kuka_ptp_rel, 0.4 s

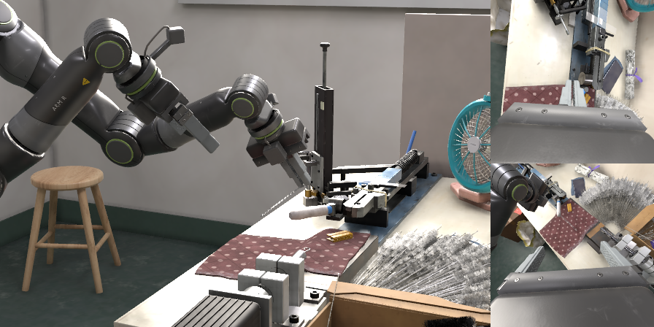R joints 54 -22 85 13 -99 160, 614 129 273, 37 57 -73, 80 -60 -6, 110. L joints 41 24 74 -3 -92 -86, 683 438 129, 36 44 -82, 91 2 41, 4. Torso joints 669. Camera 1244 -1006 549, -42 88 -24, 90 43 -1

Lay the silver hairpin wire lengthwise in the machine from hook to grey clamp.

R: PTP_REL {A1 -0.03, A2 -0.19, A3 0.14, A4 -0.22, A5 -0.10, A6 -0.03}
L: PTP_REL {A1 9.10, A2 -3.97, A3 -19.29, A4 -4.69, A5 14.11, A6 1.80}
L: GRIP(0.0)
